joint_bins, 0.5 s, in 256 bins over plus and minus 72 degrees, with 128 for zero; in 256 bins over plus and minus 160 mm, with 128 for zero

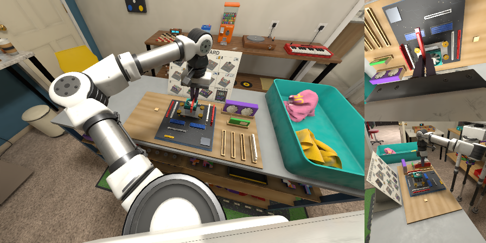R joints -44 107 76 110 69 97 -49, 668 -111 1007, 0 0 -100, 35 94 0, 6. Torso joints 582. Base. Camera 246 -8 1368, 63 -7 -77, -11 -99 0

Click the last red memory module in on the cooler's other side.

120 120 137 113 140 127 154 0 128 128 128 128
